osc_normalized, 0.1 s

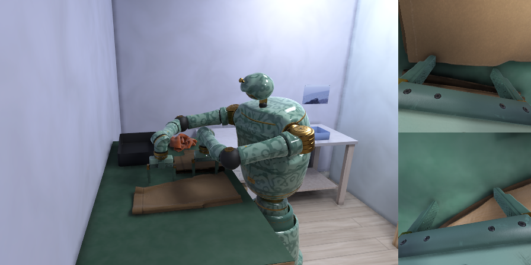R 584 -176 22, 0 0 -100, -95 30 0, 110. L 351 -148 21, -1 0 -100, 95 -32 -1, 110. Base. Camera 1032 1033 677, -45 -84 -30, -88 47 1

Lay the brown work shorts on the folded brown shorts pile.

[0.000, 0.000, 0.037, 0.000, 0.000, 0.000, -0.99, -0.003, 0.008, 0.038, 0.007, -0.018, 0.000, -0.95, 0.000, 0.000, 0.000]
